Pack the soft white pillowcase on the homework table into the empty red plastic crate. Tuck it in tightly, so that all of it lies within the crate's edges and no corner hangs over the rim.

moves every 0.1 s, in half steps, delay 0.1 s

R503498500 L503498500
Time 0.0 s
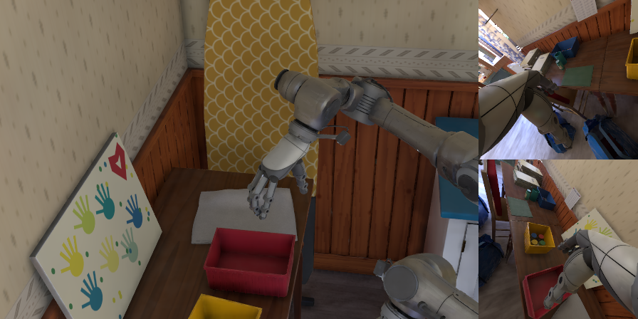C535 R508720524500600500416500446104t509490633i525612635m507613635r489613631e565708606 L532730413500600500584500554104t509510633i525388635m506387635r489387631e611678361

R499502508500502500500
R495508522500508500500
R487518543500516500500
R480530565500524500500
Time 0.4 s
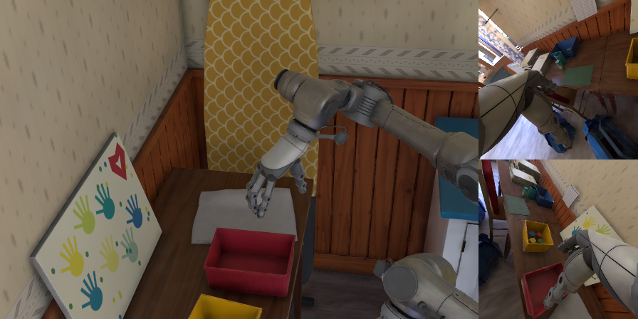C535 R507722528500600500414500449104t509490633i525612635m507613635r489613631e566710607 L532730413500600500584500554104t509510633i525388635m506387635r489387631e611678361

R475540582501528502500
R474542589501530502500
R472542590501532502500
R472542590503532500500
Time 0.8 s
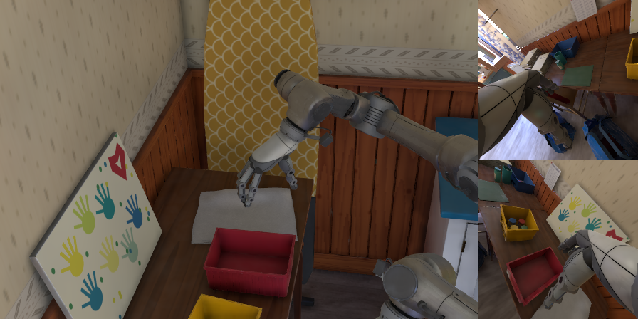C535 R501730545500600499405500468104t509490633i525612635m507613635r489613631e573721610 L532730413500600500584500554104t509510633i525388635m506387635r489387631e611678361

R472540584503532500500
R476536576501534502500
R480532565501534502500
R483530557501534502500
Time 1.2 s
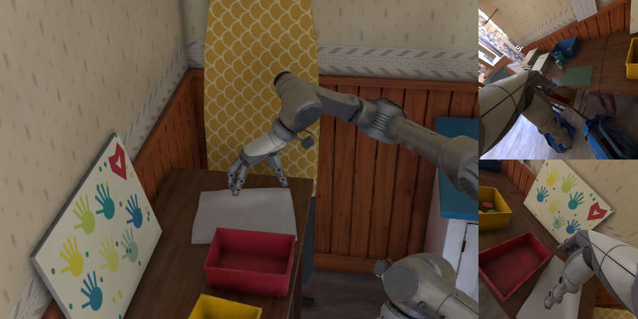C535 R495739563500600499400500492104t509490633i525612635m507613635r489613631e580728613 L532730413500600500584500554104t509510633i525388635m506387635r489387631e611678361

R482536555501528502500
R480548565501518502500
R478560569500510500500
R478568569e521540497
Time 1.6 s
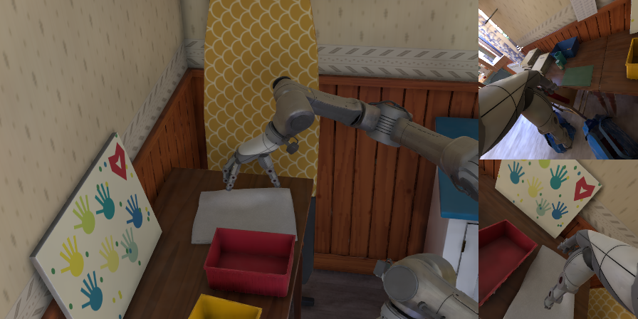C535 R490749576500600499400500510104t509490633i525612635m507613635r489613631e584732614 L532730413500600500584500554104t509510633i525388635m506387635r489387631e611678361

R480574565e520542496
R483578557e519542494
R488566542e513534494
R494546526e509514498
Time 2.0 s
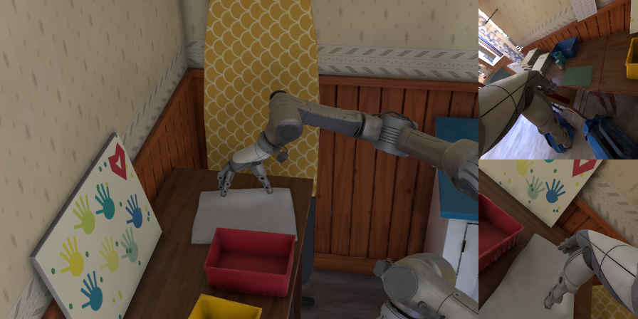C535 R486765590501600499401501511104t509490633i525612635m507613635r489613631e589740613 L532730413500600500584500554104t509510633i525388635m506387635r489387631e611678361

R496524514e505496503
R501506504501500502500e501496502
R503498500
hold
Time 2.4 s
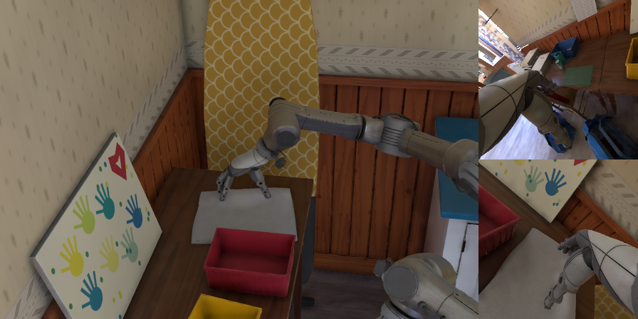C535 R485770592500600500401500511104t509490633i525612635m507613635r489613631e591741613 L532730413500600500584500554104t509510633i525388635m506387635r489387631e611678361

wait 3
R504494499
hold
hold
R503500500
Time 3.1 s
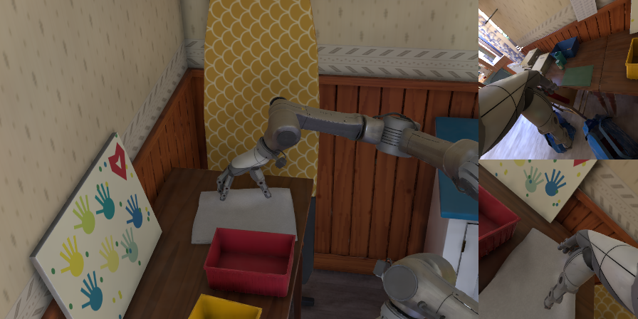C535 R485770592500600500401500511104t509490633i525612635m507613635r489613631e591741613 L532730413500600500584500554104t509510633i525388635m506387635r489387631e611678361

R502510499
R502524499
R501536502e503502500
R501542502e507492505
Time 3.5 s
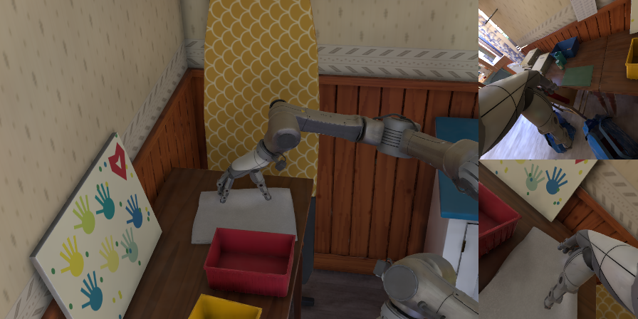C535 R485773592500600500401500511104t509490633i525612635m507613635r489613631e591742613 L532730413500600500584500554104t509510633i525388635m506387635r489387631e611678361

R503542500e507500502
R502540499e503512497
R501538502e500502500
R501530502e501488504
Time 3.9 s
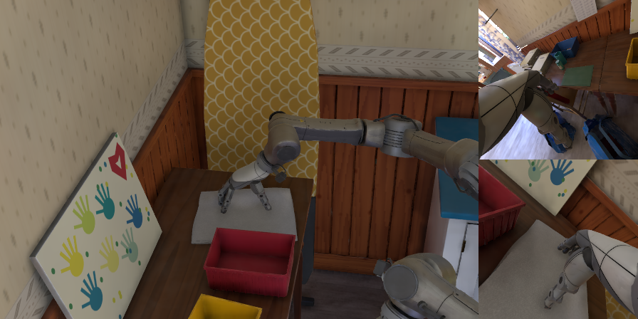C535 R485782592500600500401500511104t509490633i525612635m507613635r489613631e593743614 L532730413500600500584500554104t509510633i525388635m506387635r489387631e611678361

R503516500e497488503
hold
hold
hold
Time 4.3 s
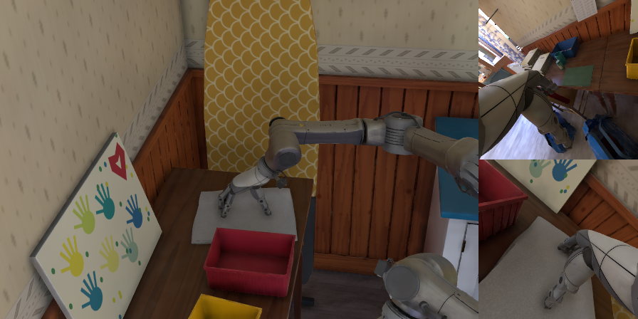C535 R485786592499600500401499511104t509490633i525612635m506613635r489613631e593740615 L532730413500600500584500554104t509510633i525388635m506387635r489387631e611678361

Rt500502501i500498501m500497501r500498500
Rt501505501i500495501m500493501r500495500
hold
R504506502t501508501i500498500r500495500
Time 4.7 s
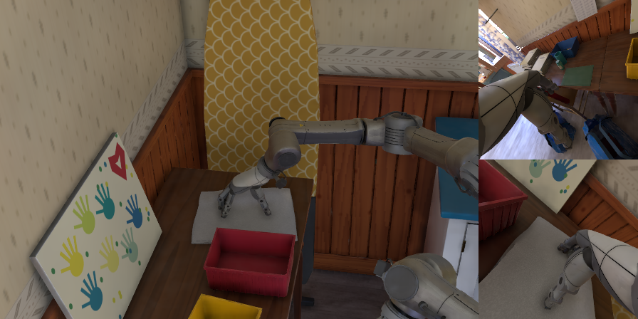C535 R485786593499600500401499511104t509490633i525610636m506612635r489611631e593740615 L532730413500600500584500554104t509510633i525388635m506387635r489387631e611678361

Ri500500499m500494501r500495500
Rt501507501i500501499m500494501r500495500
Rt501506500i500505498r500495500
Rt501506500m500494500r500495500
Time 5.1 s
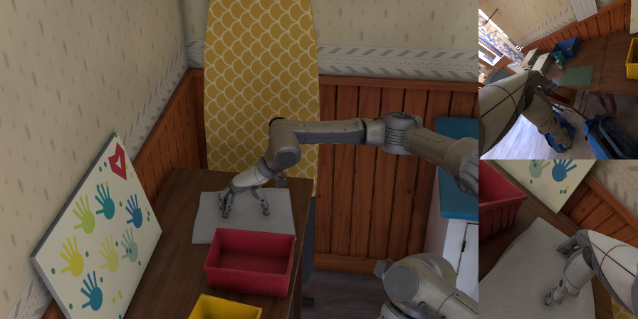C535 R484785593498600500401499511097t509494633i525607637m506609635r489604631e593740615 L532730413500600500584500554104t509510633i525388635m506387635r489387631e611678361

Rt501506500r500495500
Rt501507501m500499501r500495500
Rt501507501m500500501r500495500
Rt501507501r500495500
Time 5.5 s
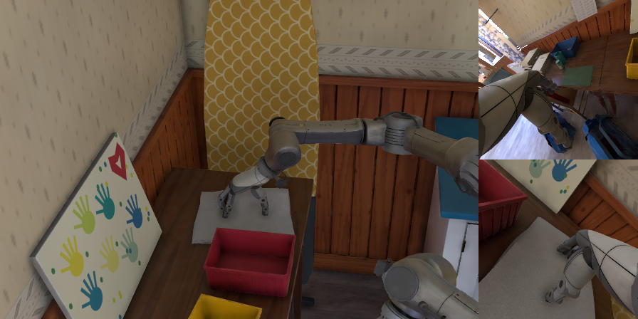C535 R485786593499600500401499511093t510499633i525608636m506609635r489598631e594740615 L532730413500600500584500554104t509510633i525388635m506387635r489387631e611678361

R503508500r500495500
Rr500495500
Rr500495500
Rr500495500
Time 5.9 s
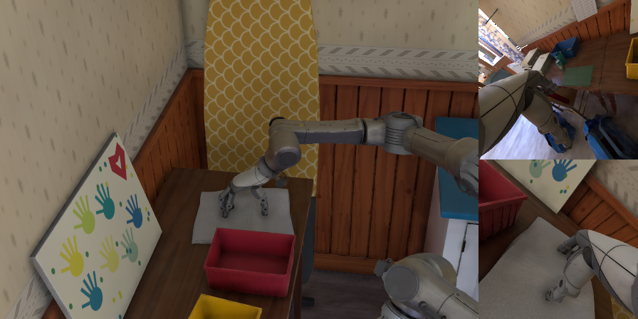C535 R485785593499600500401499511092t510500634i525608636m506609635r489592631e594740615 L532730413500600500584500554104t509510633i525388635m506387635r489387631e611678361

Rr500495500
Rt500508501i500501500m500497501r500516500
Rt501521501i500493502m500493501
Rt502534498i499486503m500489501
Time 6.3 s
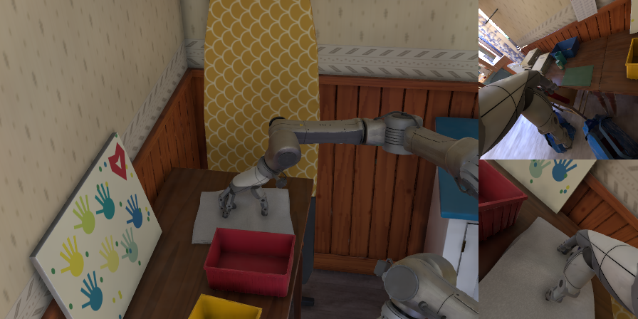C535 R485785593499600500401499511092t510501634i525608636m506609635r489590632e593740615 L532730413500600500584500554104t509510633i525388635m506387635r489387631e611678361

Rt502535497i499484503
Rt501530495i499485502m500489500r500499500
Rt501523493i499480498m500485498r500495500
Rt500515494i500479497m500484498r500491500
